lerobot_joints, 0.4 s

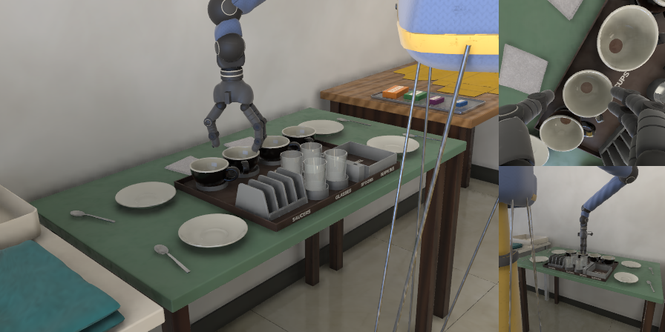R joints 71 63 -105 101 -60 -15 -52, 614 -479 94, -1 0 -100, -100 4 1, 98, tips 0 -61 176, 15 60 178, -15 60 178. Torso joints 924. Base. Camera 144 954 618, 27 -89 -37, -96 -27 -5
{"j1.pos": 70.6, "j2.pos": 62.8, "j3.pos": -105.4, "j4.pos": 100.9, "j5.pos": -59.6, "j6.pos": -14.8, "j7.pos": -52.4, "grip.pos": 64, "thumb_x.pos": 0.0, "thumb_y.pos": -60.7, "thumb_z.pos": 176.3, "index_x.pos": 15.2, "index_y.pos": 60.0, "index_z.pos": 178.1, "middle_x.pos": -15.2, "middle_y.pos": 59.7, "middle_z.pos": 178.2, "t1.pos": 924.3, "forward.pos": 0.0, "left.pos": 0.0, "turn_left.pos": 0.0}

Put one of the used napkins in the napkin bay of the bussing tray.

{"j1.pos": 73.2, "j2.pos": 59.0, "j3.pos": -103.8, "j4.pos": 92.5, "j5.pos": -62.4, "j6.pos": -9.8, "j7.pos": -47.0, "grip.pos": 46, "thumb_x.pos": 0.0, "thumb_y.pos": -51.6, "thumb_z.pos": 176.3, "index_x.pos": 15.2, "index_y.pos": 40.2, "index_z.pos": 178.0, "middle_x.pos": -15.2, "middle_y.pos": 40.0, "middle_z.pos": 178.2, "t1.pos": 924.1, "forward.pos": 0.0, "left.pos": 0.0, "turn_left.pos": 0.0}
